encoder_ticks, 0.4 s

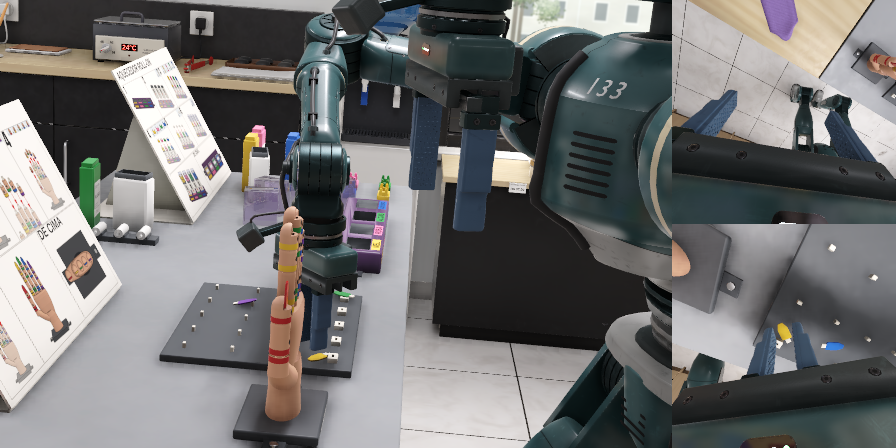R joints 98 30 -115 112 90 -69 55, 388 -98 41, -1 0 -100, 43 -90 0, 22. L joints -15 125 33 104 126 -94 30, 379 340 332, 0 0 -100, 0 -100 0, 110. Torso joints 355. Base. Camera 619 1072 512, -20 -94 -27, -98 19 7
3164,2391,743,3323,3066,1267,2674,22,1881,3470,2421,3235,3485,977,2394,110,355,0,0,2048

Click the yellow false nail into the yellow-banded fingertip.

3137,2383,731,3312,3038,1285,2682,22,1882,3470,2421,3235,3485,977,2394,110,355,0,0,2048
